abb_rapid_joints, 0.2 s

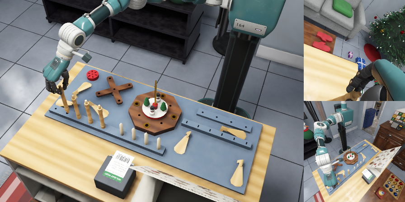R joints 106 52 -124 40 108 -47 5, 680 -568 1027, -1 -2 -100, 93 -35 0, 10, tips 15 32 124, 23 56 125, 6 60 125, -10 40 59, -21 40 54. Torso joints 700. Base. Camera 1282 65 1948, -58 -25 -78, -40 92 1
MoveAbsJ [106.0,52.4,-124.3,39.5,107.9,-47.1,5.4], vmax, fine, tool0;
g_MoveTo 10.4;
Set_thumb [15.1,32.5,124.2];
Set_index [23.5,56.2,125.3];
Set_middle [5.9,59.6,125.4];
Set_ring [-9.9,39.5,59.1];
Set_little [-20.9,39.8,53.6];
Set_torso [700.4];
Set_base [0.0,0.0,0.0];

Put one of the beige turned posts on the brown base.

MoveAbsJ [108.5,47.2,-123.7,37.2,105.9,-51.5,9.2], vmax, fine, tool0;
g_MoveTo 0.0;
Set_thumb [16.2,46.5,120.2];
Set_index [22.3,49.5,123.2];
Set_middle [5.7,52.5,122.3];
Set_ring [-9.8,40.6,57.6];
Set_little [-20.7,39.9,52.0];
Set_base [-0.1,0.1,0.0];
